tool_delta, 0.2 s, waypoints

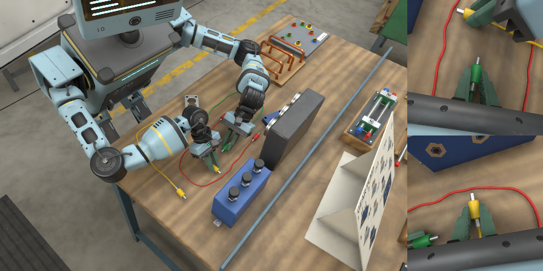R 94 911 562, 37 85 -38, -70 -1 -71, 16. L 147 912 659, -35 84 -41, -78 -1 63, 16. Base. Camera 928, 5 79 61, 100 -6 0

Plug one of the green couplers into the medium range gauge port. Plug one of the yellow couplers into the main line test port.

R514516484501500498484 L499497472506499487484 B500500500
